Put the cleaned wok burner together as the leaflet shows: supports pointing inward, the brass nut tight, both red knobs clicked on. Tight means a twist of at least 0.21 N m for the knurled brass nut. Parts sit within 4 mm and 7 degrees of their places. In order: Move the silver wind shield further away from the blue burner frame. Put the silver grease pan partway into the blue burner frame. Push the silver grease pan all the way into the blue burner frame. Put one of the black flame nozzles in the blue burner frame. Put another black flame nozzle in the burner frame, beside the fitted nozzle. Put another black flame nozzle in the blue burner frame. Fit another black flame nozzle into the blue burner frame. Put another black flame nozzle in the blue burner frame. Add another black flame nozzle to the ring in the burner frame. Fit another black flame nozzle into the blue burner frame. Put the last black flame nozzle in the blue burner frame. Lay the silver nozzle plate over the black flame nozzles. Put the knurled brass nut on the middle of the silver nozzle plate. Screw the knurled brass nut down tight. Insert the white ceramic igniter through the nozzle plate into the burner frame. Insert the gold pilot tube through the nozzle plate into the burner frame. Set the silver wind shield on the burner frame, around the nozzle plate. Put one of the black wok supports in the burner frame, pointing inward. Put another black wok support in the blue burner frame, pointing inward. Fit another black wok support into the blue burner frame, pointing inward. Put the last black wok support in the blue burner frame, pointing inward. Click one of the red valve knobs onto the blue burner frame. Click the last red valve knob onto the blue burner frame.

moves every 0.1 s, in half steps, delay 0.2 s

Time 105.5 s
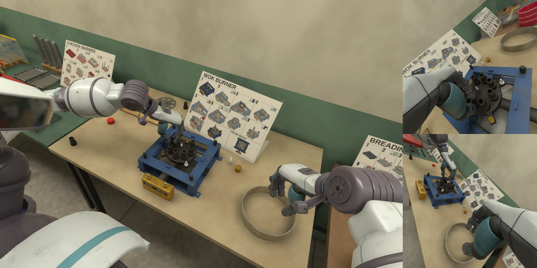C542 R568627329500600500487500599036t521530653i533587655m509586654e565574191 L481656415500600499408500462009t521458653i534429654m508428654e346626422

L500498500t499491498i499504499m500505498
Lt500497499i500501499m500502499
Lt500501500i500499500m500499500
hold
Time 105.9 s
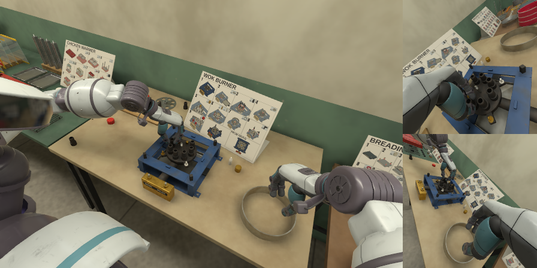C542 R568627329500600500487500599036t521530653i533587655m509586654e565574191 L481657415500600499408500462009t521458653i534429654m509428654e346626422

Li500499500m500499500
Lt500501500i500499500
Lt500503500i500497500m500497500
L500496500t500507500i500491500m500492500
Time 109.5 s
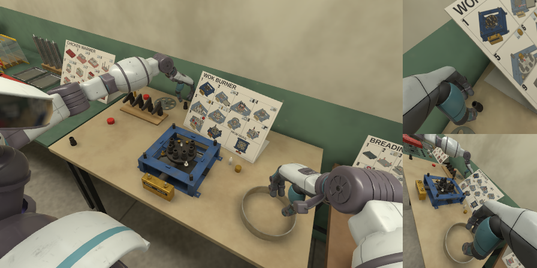C542 R568627329500600500487500599036t521530653i533587655m509586654e565574191 L491669514501600499416500446034t521469653i533415654m509415655e385621427

hold
L504510500t500496500i500502500m500503500
L507520499502500501500t500495500i500504500m500505500
L508528497t500495500
L503528499t500496500i500504500m500505500
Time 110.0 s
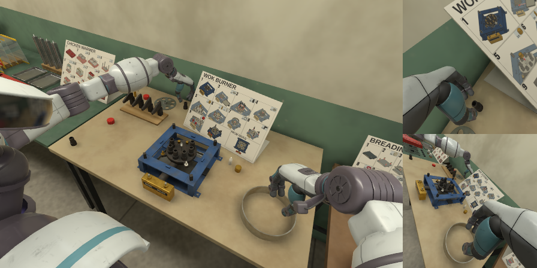C542 R568627329500600500487500599036t521530653i533587655m509586654e565574191 L491670515501600499416500446033t521468653i533415654m509415654e385621427

L500526500t500496500i500504500m500505500
L497520501t500496500i500504500m500505500
L500512500t500496500i500504500m500505500
L500504500t500495500i500504500m500505500
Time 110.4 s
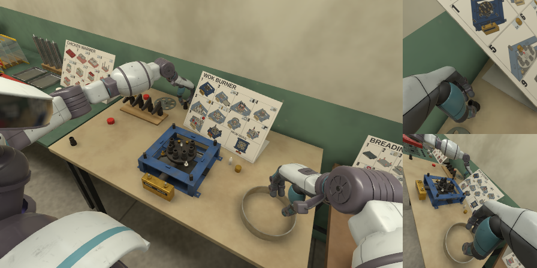C542 R568627329500600500487500599036t521530653i533587655m509586654e565574191 L492675514500600500416500446021t521463653i533420654m509422655e386624426

Lt500495500i500504500m500505500
Lt500501500i500504500m501500500
Lt500498499i500499500m500501499
Lt500493498i500501499m500504498
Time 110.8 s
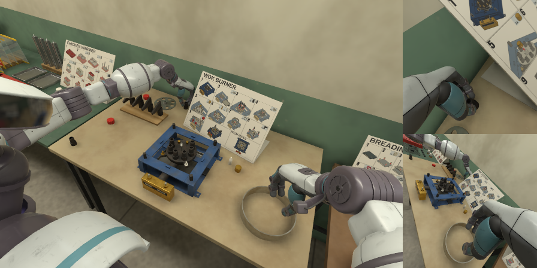C542 R568627329500600500487500599036t521530653i533587655m509586654e565574191 L492677514501600500416500446013t521459654i533425654m509427655e386625426

Lt501487497i499503499m499506498
hold
Li499505499m500506498
Lm500506497
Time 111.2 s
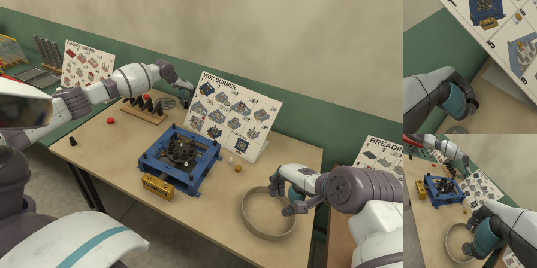C542 R568627329500600500487500599036t521530653i533587655m509586654e565574191 L492677514501600500416500446011t522457653i533425654m509427655e386625426

hold
hold
L500482500
L500462500502502501500
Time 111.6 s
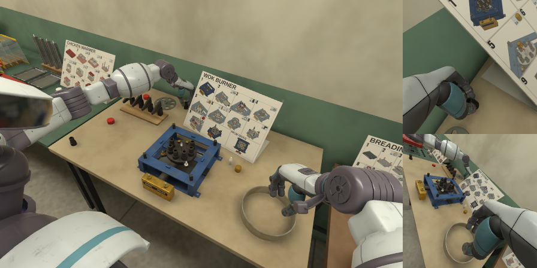C542 R568627329500600500487500599036t521530653i533587655m509586654e565574191 L492677514501600500416500446010t522457653i533426655m509427655e386625426

L502432501502508501500e497464510
L500416500500516500500
L500396500500522500500t500488496i499505498m500507497
L498392495499524502500t500487496i499506498
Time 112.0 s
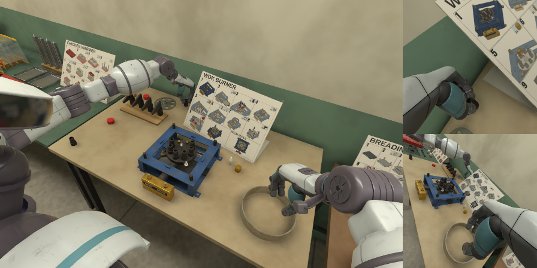C542 R568627329500600500487500599036t521530653i533587655m509586654e565574191 L492670514500600501415500448010t522457653i533426655m509427654e385622427

L497390480497524501500
L491398461497526501500t500487496e485458508
L485422434500526500500e453476507
L478446412500526500500
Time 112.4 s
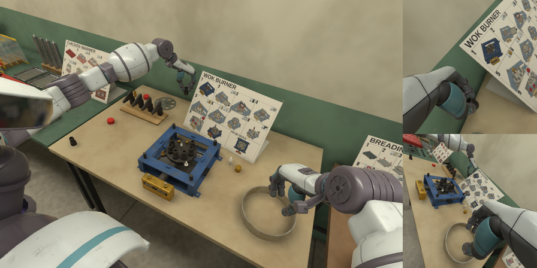C542 R568627329500600500488500599036t521530653i533587655m509586654e565574191 L492649513500600501407500462010t522457653i533426654m509428654e386612429

L474478394497526501500
L474492390496526500500
L476502386496526500500
L476502386497526501500e437520492
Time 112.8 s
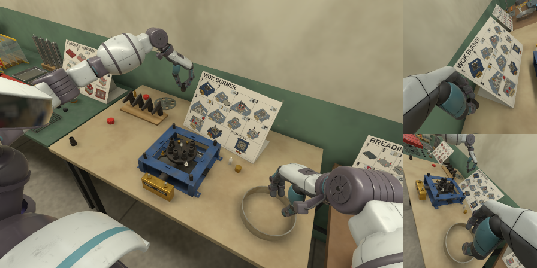C542 R568627329500600500487500599036t521530653i533587655m509586654e565574191 L488637497500600502402501480010t522457653i533426654m509428654e375611430

L476502386497526501500e439512491
L473502387496526500500
L473502387496526500500
L476502386496526500500
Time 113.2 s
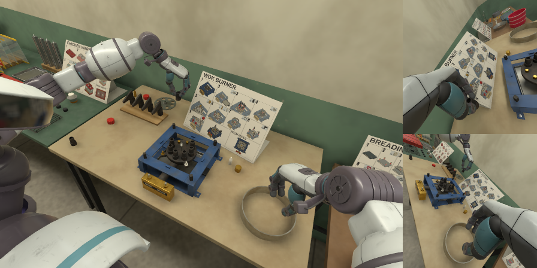C542 R568627329500600500487500599036t521530653i533587655m509586654e565574191 L483637474500600502400500497010t522457653i533426654m509428654e361615428

L483502385496526503500
L490502384496526503500e477510492
L508502385497526501500e495508497
L526502390497526501500
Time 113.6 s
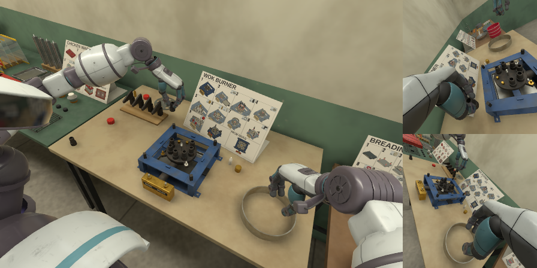C542 R568627329500600500487500599036t521530653i533587655m509586654e565574191 L478637451500600501401500515010t522457653i533426654m509428654e352618426

L552512401497526501500
L564524416497526501500
L551548445497522501500
L527564474497518501500
